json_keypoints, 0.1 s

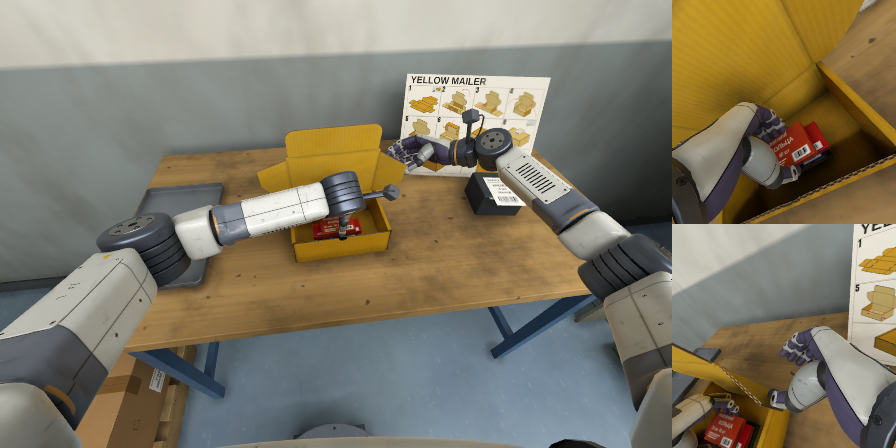R 701 -172 162, -11 85 -51, 99 13 1, 52, tips 14 15 124, 21 81 126, 4 82 125, -12 82 122, -27 84 109. L 589 -27 57, 0 0 -100, -99 -14 0, 49, tips 15 -15 124, 20 -79 125, 4 -79 125, -13 -79 121, -27 -75 109. Base. Head -2 49. Camera 126 -3 580, 66 -2 -75, -3 -100 0
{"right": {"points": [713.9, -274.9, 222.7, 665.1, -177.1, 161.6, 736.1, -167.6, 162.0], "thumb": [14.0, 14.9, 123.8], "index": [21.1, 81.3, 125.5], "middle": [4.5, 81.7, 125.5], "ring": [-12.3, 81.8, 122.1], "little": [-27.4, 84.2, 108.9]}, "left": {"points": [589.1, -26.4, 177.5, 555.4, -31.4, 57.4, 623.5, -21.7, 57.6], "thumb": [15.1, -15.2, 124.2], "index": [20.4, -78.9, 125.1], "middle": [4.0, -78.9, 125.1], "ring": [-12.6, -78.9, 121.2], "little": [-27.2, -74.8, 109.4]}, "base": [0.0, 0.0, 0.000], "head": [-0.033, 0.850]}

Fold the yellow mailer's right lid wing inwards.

{"right": {"points": [695.5, -245.4, 221.4, 644.7, -147.8, 160.7, 718.2, -137.6, 160.9], "thumb": [15.3, 12.0, 124.9], "index": [21.1, 82.0, 125.3], "middle": [4.5, 81.8, 125.4], "ring": [-12.4, 81.6, 122.1], "little": [-27.2, 83.9, 108.8]}, "left": {"points": [589.7, -25.6, 170.5, 562.5, -29.4, 50.6, 616.2, -21.7, 50.4], "thumb": [17.1, -49.3, 115.3], "index": [20.4, -60.9, 122.1], "middle": [4.1, -67.9, 123.1], "ring": [-12.2, -73.8, 120.6], "little": [-27.3, -75.5, 109.4]}, "base": [0.0, -0.1, 0.000]}
